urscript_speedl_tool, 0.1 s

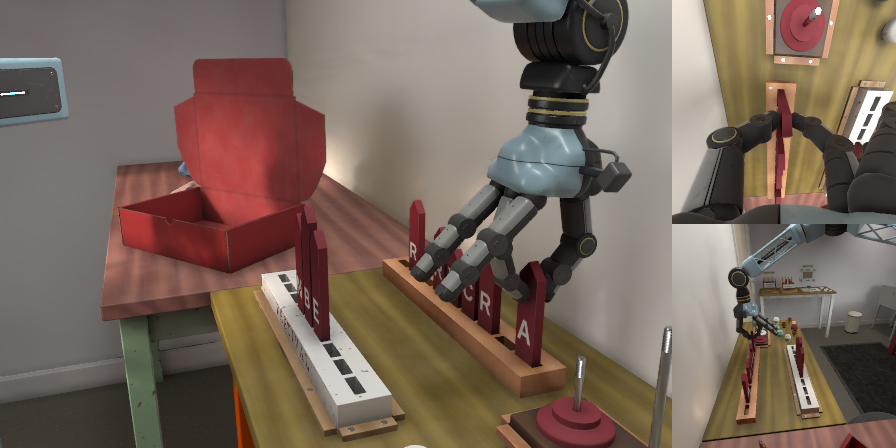R 214 263 644, -8 100 -3, -95 -8 -31, 7, tips 0 -16 175, 30 124 158, 0 15 177, -30 123 159. Base. Camera 385, -1 28 96, 100 3 0

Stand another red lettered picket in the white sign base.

speedl(in_tool([0.001, -0.001, -0.004, 0.00, 0.00, 0.00]), a=5)
rq_move(255)
set_thumb([0.000, 0.039, -0.027])
set_index([0.000, -0.015, 0.010])
set_middle([0.000, -0.052, -0.041])
set_ring([0.000, -0.028, 0.020])
set_base([0.000, 0.000, 0.00])
